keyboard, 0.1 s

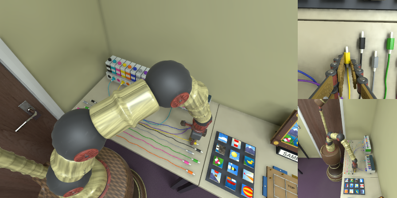R 289 864 326, 8 100 -4, -39 0 -92, 14. Base. Camera 1708, 2 80 60, 100 -2 0

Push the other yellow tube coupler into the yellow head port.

> a1 r2 w1 q1 x13
